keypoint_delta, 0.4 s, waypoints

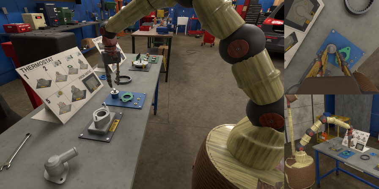R -160 375 785, 1 100 0, 89 -1 45, 32. Camera 1325, 0 50 86, 100 0 0

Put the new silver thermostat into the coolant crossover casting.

R500504500499500500499501500
